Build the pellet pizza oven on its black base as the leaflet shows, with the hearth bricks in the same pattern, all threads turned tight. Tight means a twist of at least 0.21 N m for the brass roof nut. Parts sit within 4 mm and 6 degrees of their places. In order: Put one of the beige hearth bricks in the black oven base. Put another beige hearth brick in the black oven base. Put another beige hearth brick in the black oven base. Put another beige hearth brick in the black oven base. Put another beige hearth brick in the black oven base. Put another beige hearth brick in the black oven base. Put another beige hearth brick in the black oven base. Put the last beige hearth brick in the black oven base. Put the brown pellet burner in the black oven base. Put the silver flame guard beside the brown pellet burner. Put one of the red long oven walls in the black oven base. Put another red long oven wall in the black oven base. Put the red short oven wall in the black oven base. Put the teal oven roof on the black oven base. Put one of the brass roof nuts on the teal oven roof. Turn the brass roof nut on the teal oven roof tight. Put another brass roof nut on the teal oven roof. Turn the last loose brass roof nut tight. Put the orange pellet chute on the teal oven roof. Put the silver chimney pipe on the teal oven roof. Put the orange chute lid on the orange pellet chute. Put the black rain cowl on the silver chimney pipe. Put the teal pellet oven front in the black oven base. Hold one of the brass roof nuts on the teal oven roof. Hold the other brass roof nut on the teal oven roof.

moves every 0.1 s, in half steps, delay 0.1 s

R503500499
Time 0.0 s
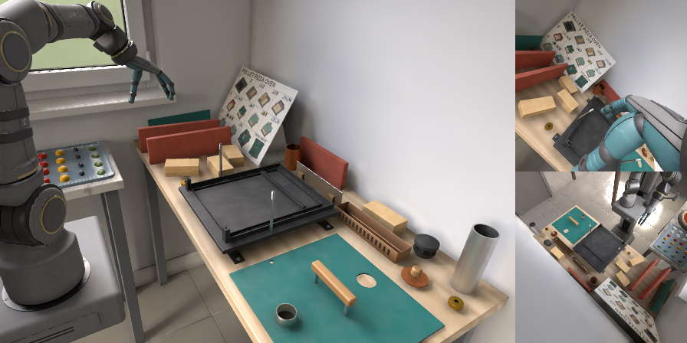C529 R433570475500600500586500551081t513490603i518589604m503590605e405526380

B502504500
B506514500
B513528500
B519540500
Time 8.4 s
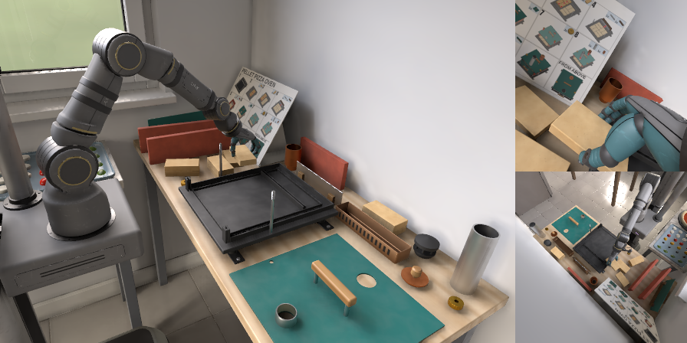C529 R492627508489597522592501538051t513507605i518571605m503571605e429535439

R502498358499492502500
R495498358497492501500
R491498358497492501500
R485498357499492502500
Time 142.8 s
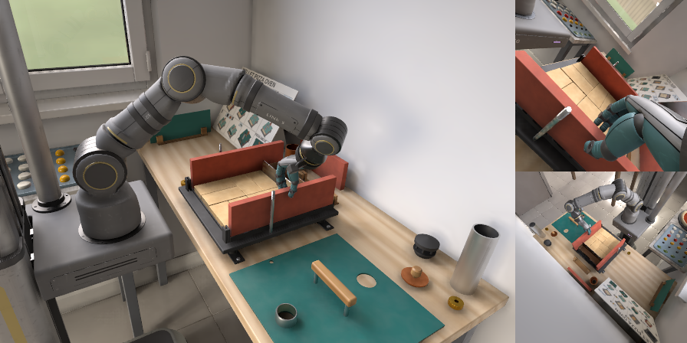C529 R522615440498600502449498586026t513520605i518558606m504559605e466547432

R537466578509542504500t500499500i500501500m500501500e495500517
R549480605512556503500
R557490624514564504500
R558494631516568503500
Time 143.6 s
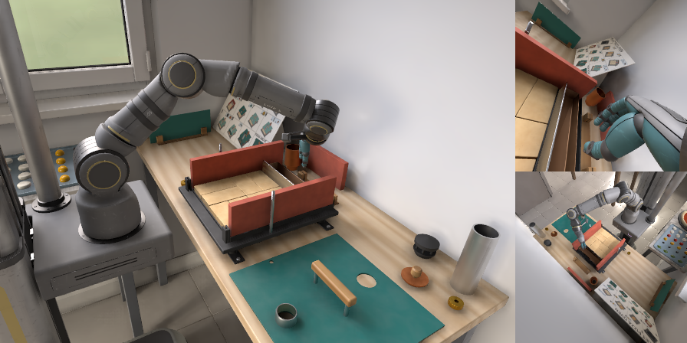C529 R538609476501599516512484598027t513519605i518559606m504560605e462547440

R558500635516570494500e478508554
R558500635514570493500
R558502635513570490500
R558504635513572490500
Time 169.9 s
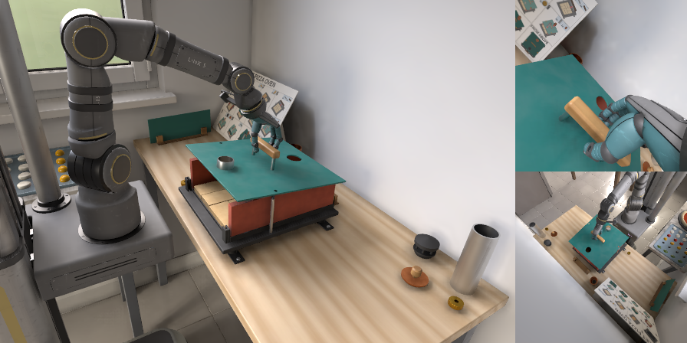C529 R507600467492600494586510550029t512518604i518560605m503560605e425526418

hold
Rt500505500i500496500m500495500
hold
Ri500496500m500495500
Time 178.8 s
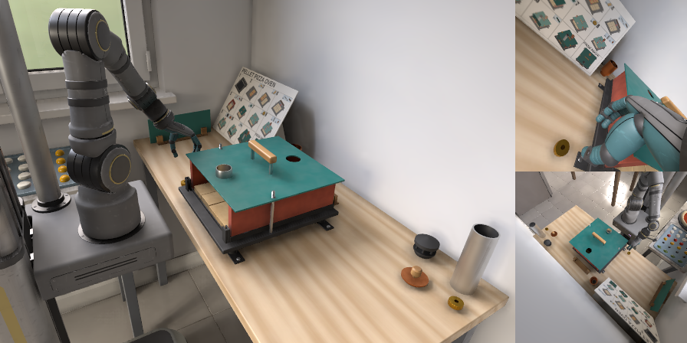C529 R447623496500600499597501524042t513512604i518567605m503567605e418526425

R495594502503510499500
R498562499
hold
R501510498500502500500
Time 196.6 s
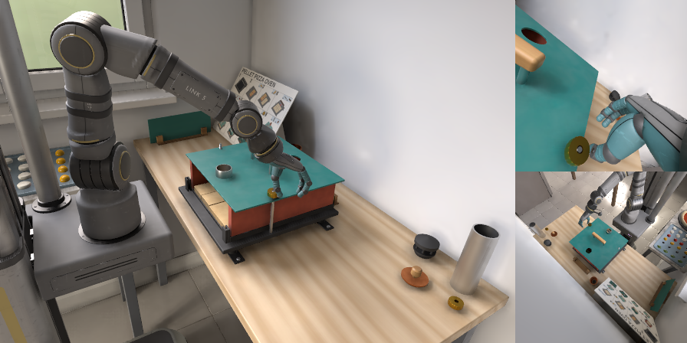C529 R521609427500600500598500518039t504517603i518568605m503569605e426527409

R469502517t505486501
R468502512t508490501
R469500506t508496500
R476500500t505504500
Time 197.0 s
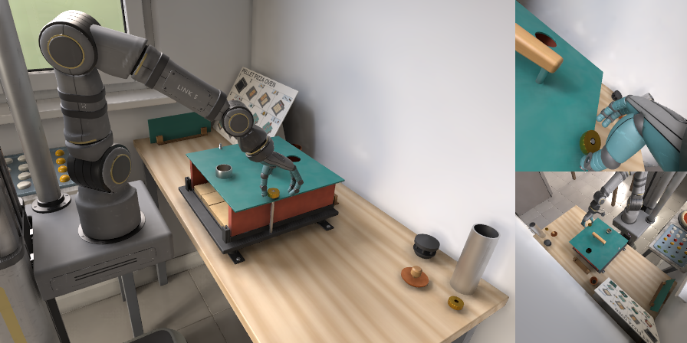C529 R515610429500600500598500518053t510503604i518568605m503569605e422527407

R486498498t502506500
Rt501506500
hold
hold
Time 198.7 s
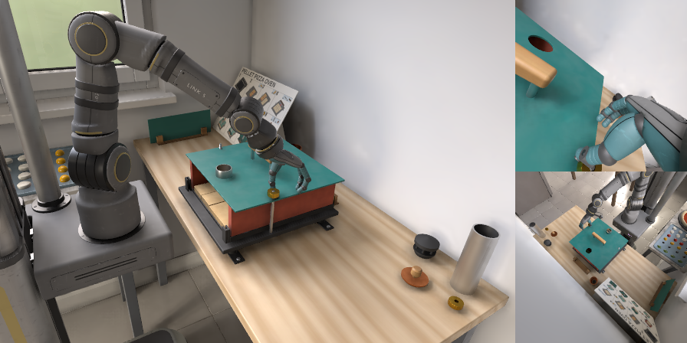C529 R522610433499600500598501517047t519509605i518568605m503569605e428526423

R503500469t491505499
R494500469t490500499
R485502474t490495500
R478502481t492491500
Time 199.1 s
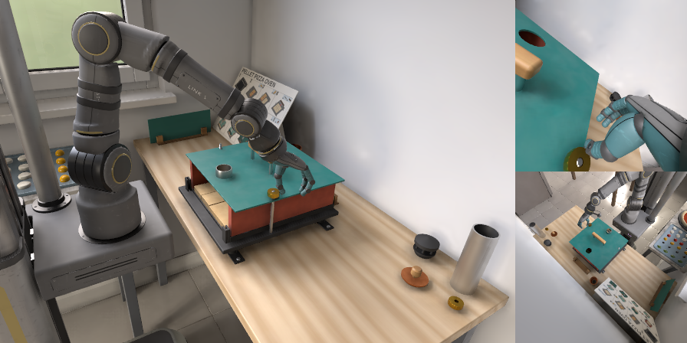C529 R523609428500600500599500517034t511522603i518568605m503569605e428527423

R473506492t495488501
R472504503t499486501
R476502514t503485501
R482500521t506488501
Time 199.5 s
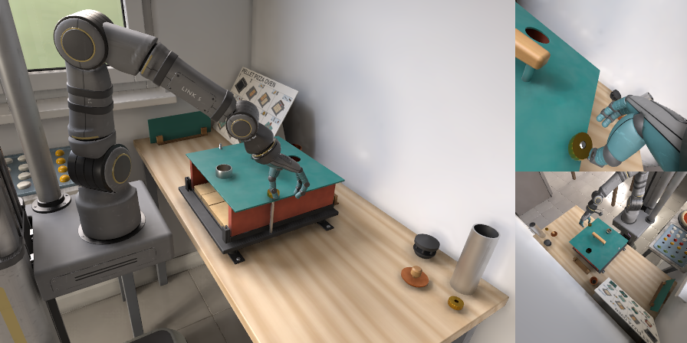C529 R519610427499600500598501518045t503511604i518568605m503569605e425526413

R489500526t509492500
R497500527t510496501
R506500525t509501501
R515502520t506503500
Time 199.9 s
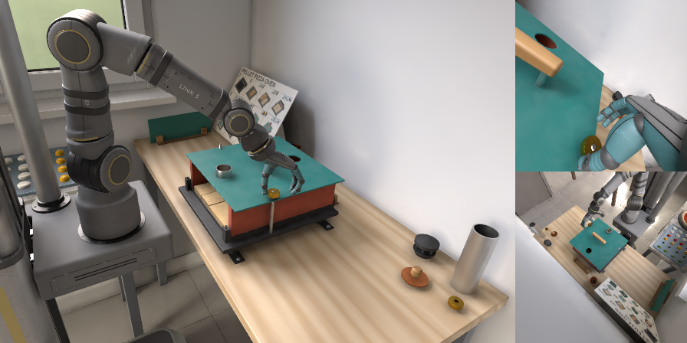C529 R518610431499600500598501518054t513502604i518568605m503569605e425526413

R520502513t504506500
R525500507t501506500
R526500496t499506500
R527498488t497507500
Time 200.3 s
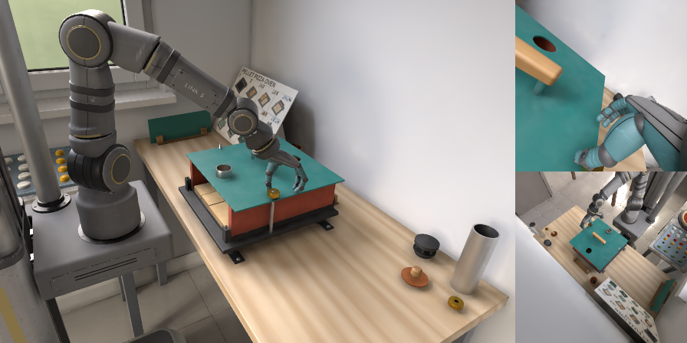C529 R521610433499600500598501517049t518507604i518568605m503569605e427526420

R520500480t496505500
R514498473t494505500
R502500470t492504500
R494500469t490501500
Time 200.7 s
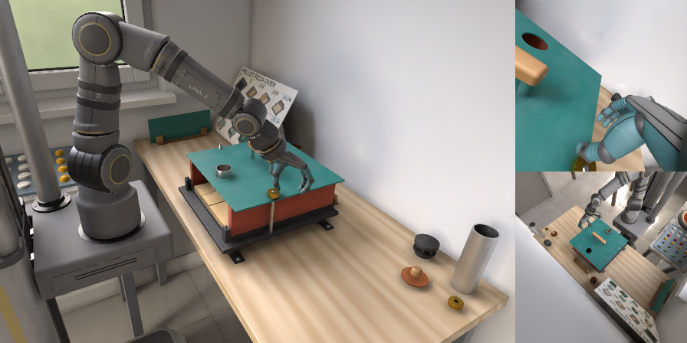C529 R524610431499600500599501517042t522514604i518568605m503569605e429527424

R484500473t488496500
R476502480t487492500
R469506491t490487501
R469506501t495485501
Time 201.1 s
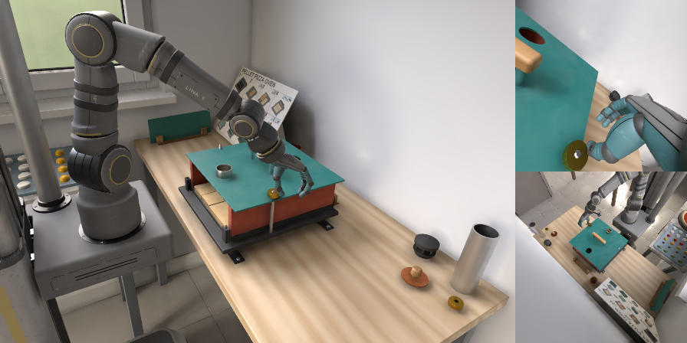C529 R522610427500600500599500517034t508521603i518568605m503569605e428526421

R475504513t500484501
R482500521t504488500
R490500526t507492500
R499500526t507497501
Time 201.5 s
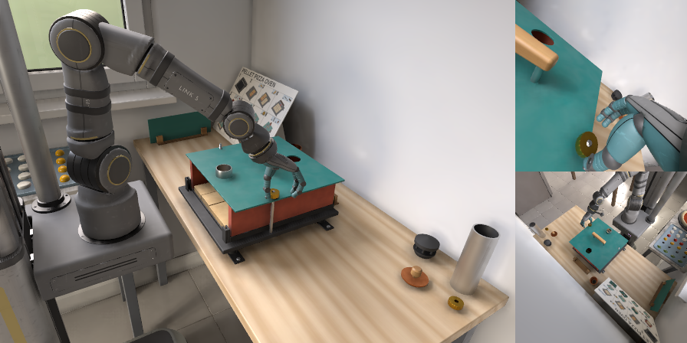C529 R518610428499600500598501518052t506504604i518568605m503569605e425526414

R507500523t507501501
R515500520t506504501
R520500513t504506500
R525500507t502508500
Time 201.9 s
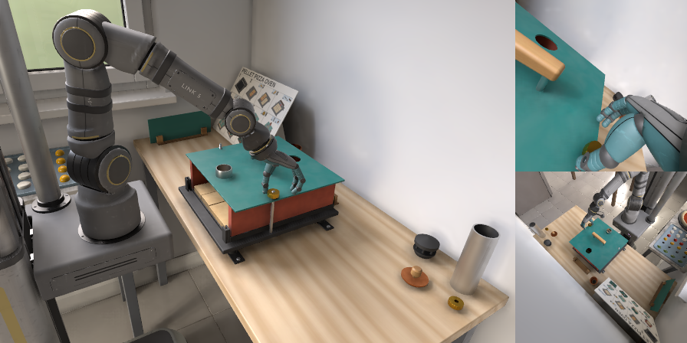C529 R519610432499600500598501518053t515503604i518568605m503569605e426526417

R526500496t500508500e520504548
R525498489t498509500e518504548
R522498481t496509500e513504534
R516498474t493509500
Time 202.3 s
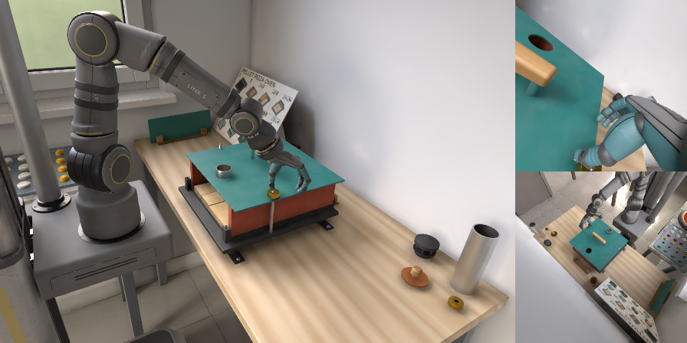C529 R522610432499600500598501517049t520507604i518568605m503569605e428526422

R505500469
R494502469t490502500
R484502473t488497500
R476502480t489492500
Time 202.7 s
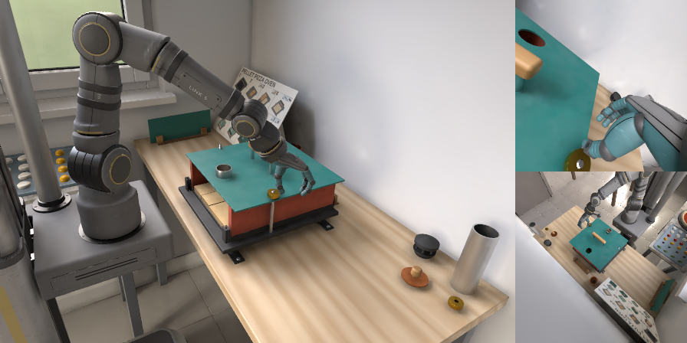C529 R523610428500600500599500517034t515522603i518568605m503569605e429527423

R469504491t491488500
R470504500t495484501
R469504510t500482501
R471502516t504484501
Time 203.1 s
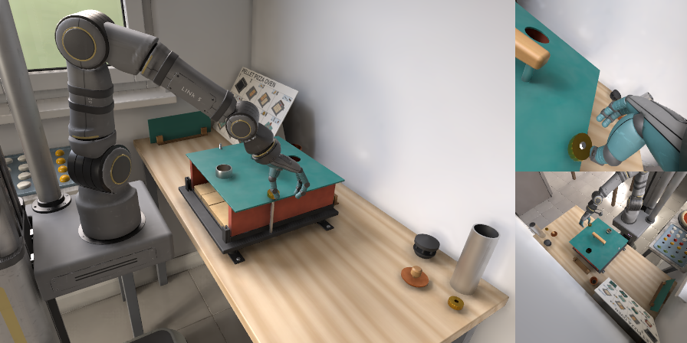C529 R520610427500600500598500517038t504518603i518568605m503569605e426526416

R466504513t507485501
R469500506t508492501
R476500500t506501501
Rt503507500
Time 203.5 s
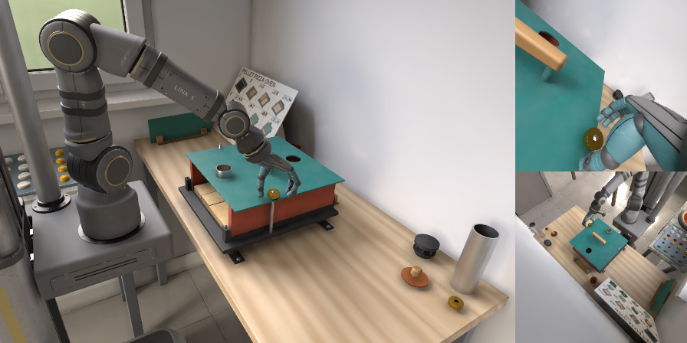C529 R514611428500600500598500518054t511502604i518568605m503569605e421526409

hold
Rt501505500
hold
hold
R501502498t500505500i500495500m500495500
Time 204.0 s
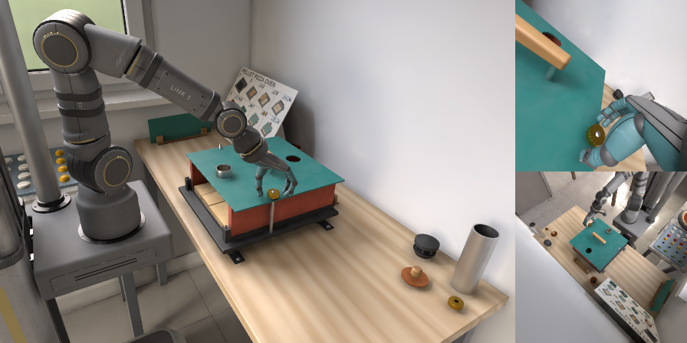C529 R513611428499600500598501518047t513509604i518568605m503569605e421526409

R501502498500494500500
R501500498500468500500t500505500e508508453
R500498500500436500500t500504500i500498500m500499500
R500500500500406500500t500501500
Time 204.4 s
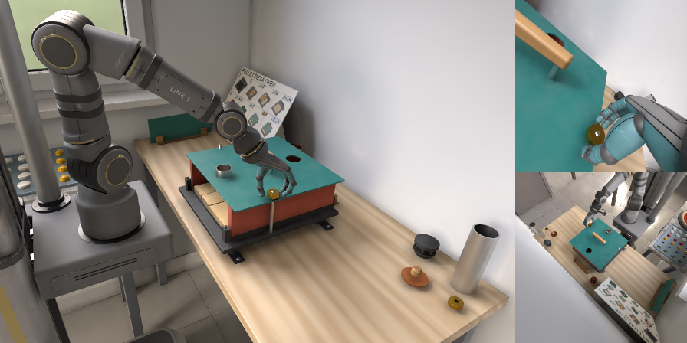C529 R513610428500600500597500525037t513514605i518564605m503564605e421527407

R500506500500386500500t500506499i500495499m500498499
R500510500501372503500t499500500i500501500m500499500
R500510500499364502500t500499500i500501500
R502508501499362502500
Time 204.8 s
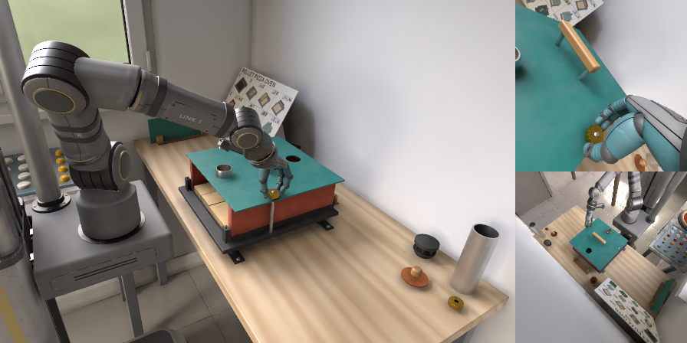C529 R513610428500600500565500576033t513517604i518562605m503563605e427536384

R502506501500362500500m500501500
R501504498500362500500
R501504498500360500500
R500502500500360500500
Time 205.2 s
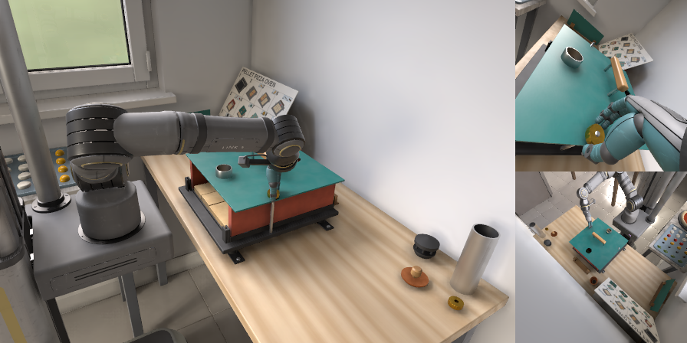C529 R513611428501600499486501599036t513515604i518563605m503564605e449557371

R500502500499360502500
R499500502499380502500
R500498500499420502500
hold
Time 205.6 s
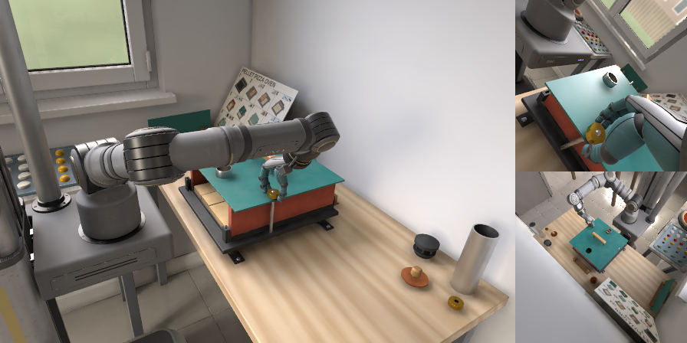C529 R514611428500600500431500572036t513515604i518563605m503564605e462564377

hold
Rt500505500i500495500m500496500
hold
Rm500496500
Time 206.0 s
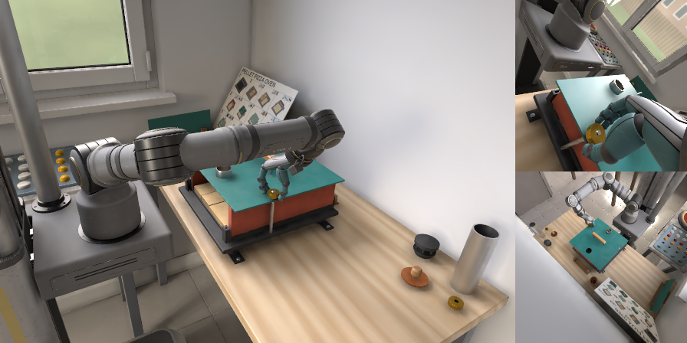C529 R513611428500600500423500564032t513517604i518561605m503562605e465566380

Rt500504500i500496500m500496500
Rt500504500i500496500m500496500
Rt500499500i500496500m500496500
Ri500501500m500496500
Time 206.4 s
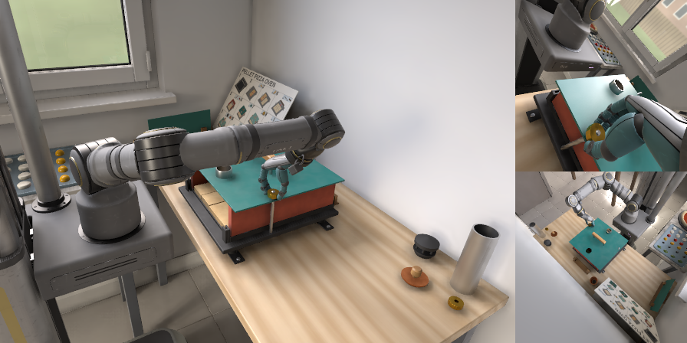C529 R513611428500600499423500564025t513519605i518557606m503556605e465565380

Rm500496500
Rm500498500
Rt500509498i500493498
Rt501515497i500489498m500497499
Rt501515496m500496498
R500500500500514500500t501516496i499489497m500495498
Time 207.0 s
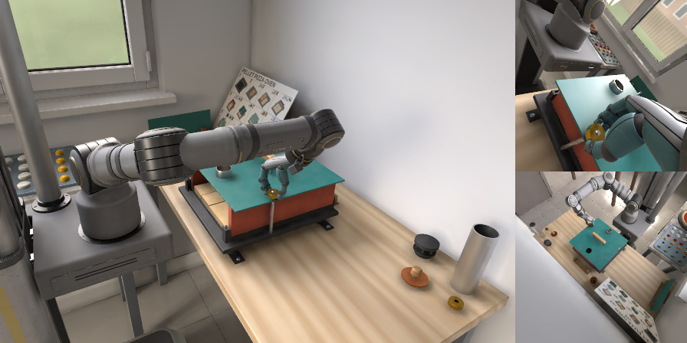C529 R513611428500600499423500564022t513521604i518556605m503555605e465565380

R499500502500542500500t502519494i499487495m500494497
R500500500500566500500i499487496
R500500500500574500500t503520494i499486496m501494498
R500498500500572500500t505522493i499485496m501493498
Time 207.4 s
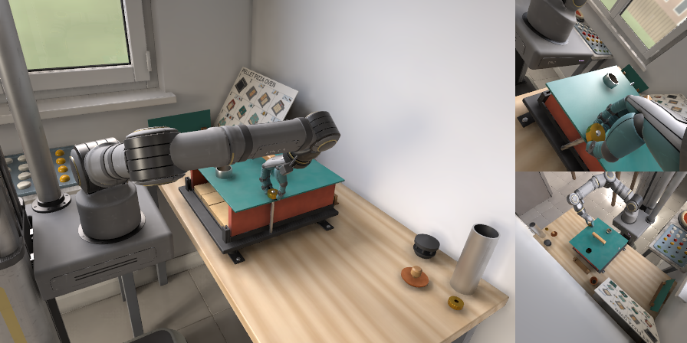C529 R513611428500600499443501582020t510522604i518555605m503554604e460563376

R501498503500568500500t507525491i499484494m501492497
R502500501500566500500t508528489i498482493m500490496
R502500501500566500500t510528489
R502500501501556498500
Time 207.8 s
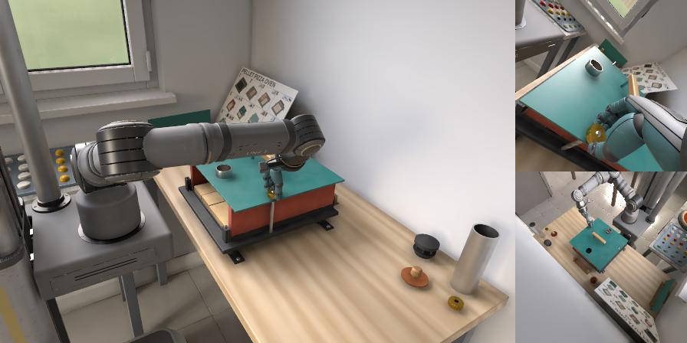C529 R513611428500600499476501597019t507522604i518554605m503554605e452559372

R502500501501538498500t512528489
hold
hold
Rt514528489
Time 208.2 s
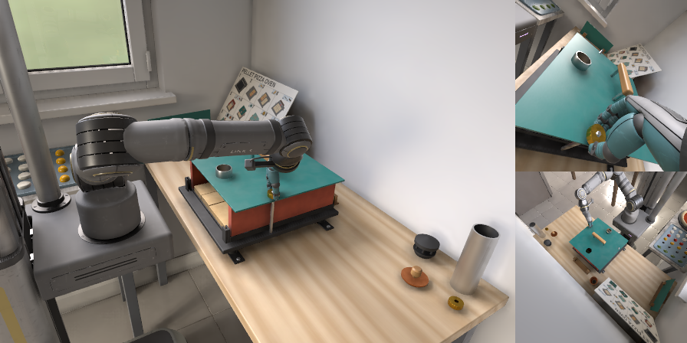C529 R513611428500600499492501600020t506522604i518554605m503554605e448557371

hold
hold
R502500501500516500500t515528489
R502500501500528500500
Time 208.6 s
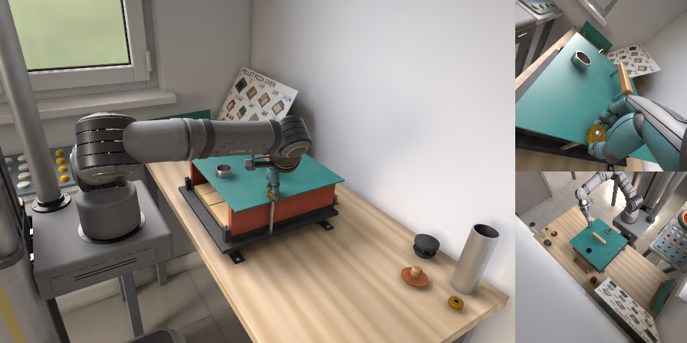C529 R513611428500600500493500600020t507522604i518554605m503554605e447557371

R502500501500528500500t516529488
hold
hold
hold
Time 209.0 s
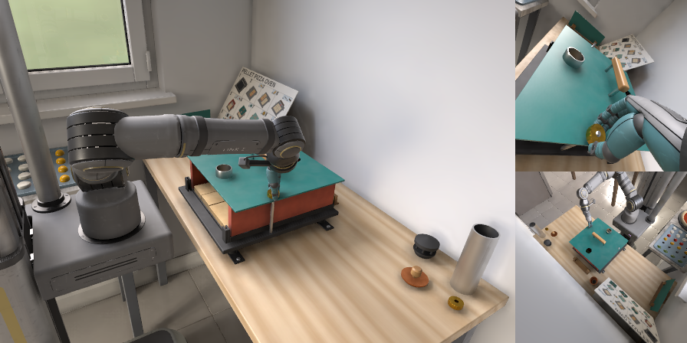C529 R513611428500600500504500600020t507522604i518554605m503554605e445555371

Rt518529488m501491497
hold
R500500500500504500500
R500500500499522502500
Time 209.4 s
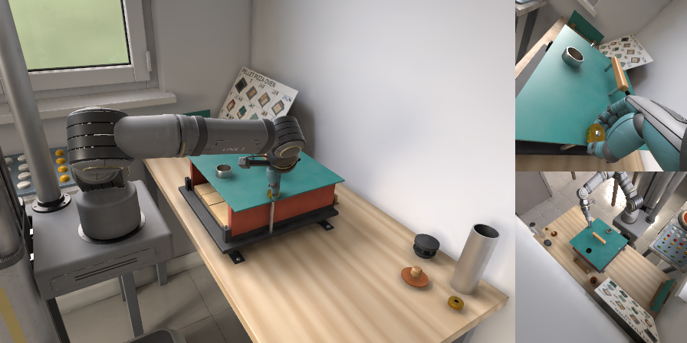C529 R513611428500600500504500600020t508522604i518555605m504554605e445555370

R500500500499538502500
R500500500500536500500
R500500500500526500500
hold
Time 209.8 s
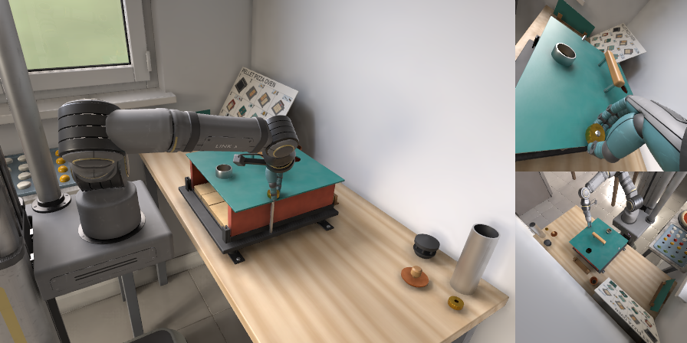C529 R514611428500600499519501598020t508522604i518555605m504554605e441552371

hold
hold
hold
R498500499500516500500
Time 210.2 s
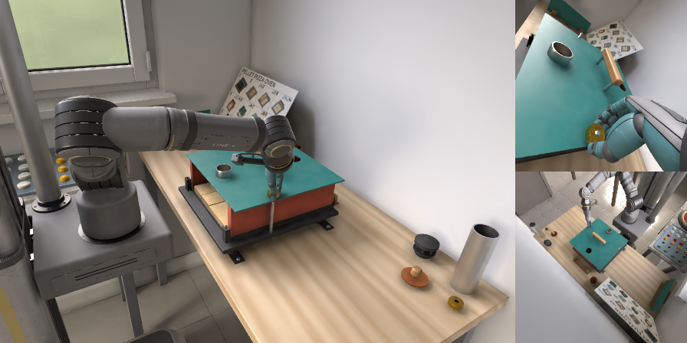C529 R514611428500600499521501598020t508522604i518555605m504554605e441552371

R498500499500528500500
R498500499500528500500
hold
hold
